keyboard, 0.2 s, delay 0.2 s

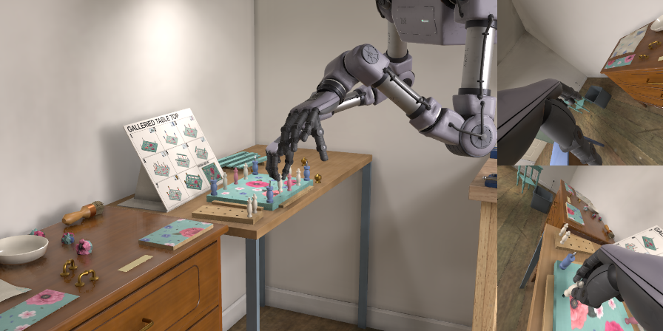R 97 515 2029, -3 100 -1, -84 -3 -54, 8, tips 15 36 124, 21 59 125, 5 58 125, -12 42 56, -28 40 51. L 115 288 1339, -4 93 -35, 77 26 58, 96, tips 15 12 123, 26 -105 124, 5 -106 125, -16 -106 122, -40 -102 103. Base. Camera 604, 0 23 97, 100 1 0

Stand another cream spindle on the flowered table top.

R> d1 f5 x8
